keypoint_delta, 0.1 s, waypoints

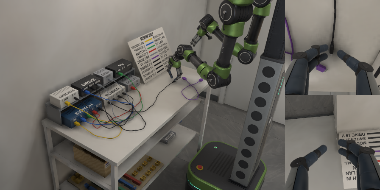R 406 794 2079, -36 90 26, -58 0 -82, 25, tips 0 -21 146, 12 20 146, -12 21 147. L 245 945 1823, 5 100 6, -77 0 63, 19, tips 0 19 145, 12 -17 146, -12 -18 146. Base. Camera 1764, 2 51 86, 100 -3 0

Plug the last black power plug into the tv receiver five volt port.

R499499500504502503499501495t500500500i500501500m500500500 L500524500504500496496500504t500496500i500504500m500504500 B500500500
